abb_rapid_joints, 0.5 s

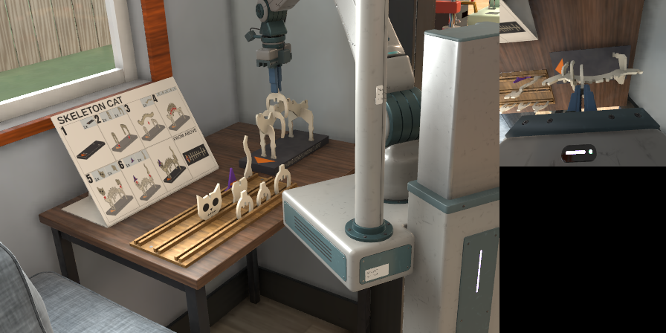R joints 2 30 7 90 -4 60 -24, 605 28 980, 0 -1 -100, 51 -86 1, 5. Torso joints 488. Base. Camera -898 685 1430, 86 -32 -39, -37 -93 -7
MoveAbsJ [1.6,30.4,6.6,90.0,-4.3,59.8,-24.5], vmax, fine, tool0;
g_MoveTo 4.9;
Set_torso [488.5];
Set_base [0.0,0.0,0.0];

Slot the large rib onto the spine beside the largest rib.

MoveAbsJ [1.6,31.0,6.5,91.0,-4.3,58.3,-24.4], vmax, fine, tool0;
g_MoveTo 0.1;
Set_base [0.2,0.0,0.0];
